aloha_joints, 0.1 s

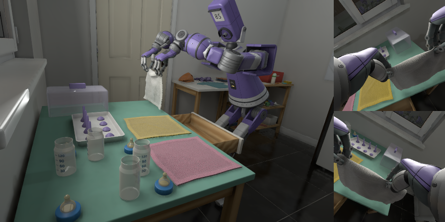R joints 140 52 -101 103 -103 62 -121, 595 -169 1007, 0 16 -99, 100 1 0, 0, tips 17 45 122, 22 60 126, 3 56 125, -13 51 121. L joints 117 22 -70 96 55 -89 71, 593 -12 1007, 0 -16 -99, -100 -1 0, 1, tips 16 -43 123, 20 -59 126, 5 -58 125, -12 -52 122. Torso joints 355. Base. Camera 1076 985 1142, -46 -84 -30, -89 46 7
[2.050, 0.385, -1.219, 1.668, 0.963, -1.547, 1.241, 0.01, 0.016, -0.043, 0.123, 0.020, -0.059, 0.126, 0.005, -0.058, 0.125, -0.012, -0.052, 0.122, 2.452, 0.900, -1.754, 1.794, -1.794, 1.091, -2.117, 0.00, 0.017, 0.045, 0.122, 0.022, 0.060, 0.126, 0.003, 0.056, 0.125, -0.013, 0.051, 0.121, 0.355, 0.000, 0.000, 0.000]

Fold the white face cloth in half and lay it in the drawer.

[2.050, 0.385, -1.219, 1.668, 0.964, -1.547, 1.241, 0.00, 0.018, -0.066, 0.111, 0.020, -0.040, 0.118, 0.005, -0.049, 0.121, -0.012, -0.052, 0.122, 2.452, 0.900, -1.754, 1.794, -1.794, 1.091, -2.117, 0.00, 0.019, 0.067, 0.110, 0.020, 0.039, 0.118, 0.005, 0.049, 0.121, -0.013, 0.051, 0.121, 0.355, 0.000, 0.000, 0.000]
